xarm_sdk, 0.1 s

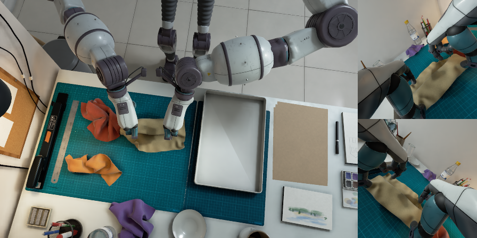R 671 -125 56, 1 0 -100, 96 29 1, 37, tips 22 18 144, 23 97 146, 8 55 93. L 654 28 59, 0 1 -100, -99 11 0, 39, tips 23 -16 149, 23 -97 144, 8 -55 93. Base. Camera 924 78 1038, -29 -3 -96, -14 99 1
right.set_servo_cartesian([670.7, -125.4, 55.8, 179.7, 0.0, 106.9])
right.set_gripper_position(266)
right.move_thumb(22.4, 18.2, 144.0)
right.move_index(22.5, 97.1, 146.2)
right.move_middle(8.3, 54.5, 92.9)
left.set_servo_cartesian([654.3, 28.1, 58.5, -180.0, 0.3, -96.3])
left.set_gripper_position(281)
left.move_thumb(22.6, -15.9, 149.0)
left.move_index(22.9, -96.8, 143.8)
left.move_middle(8.2, -54.5, 92.7)
base.move(0.0, 0.0, 0.0)

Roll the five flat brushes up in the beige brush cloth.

right.set_servo_cartesian([670.6, -125.4, 54.9, 179.6, -0.1, 106.9])
right.set_gripper_position(238)
right.move_thumb(22.4, 21.1, 138.8)
right.move_index(23.8, 93.8, 137.4)
right.move_middle(8.5, 54.3, 92.7)
left.set_servo_cartesian([654.2, 28.1, 57.6, -180.0, 0.3, -96.3])
left.set_gripper_position(247)
left.move_thumb(22.5, -17.1, 149.9)
left.move_index(23.3, -93.6, 141.6)
left.move_middle(8.2, -54.5, 92.6)
base.move(0.1, 0.2, 0.0)
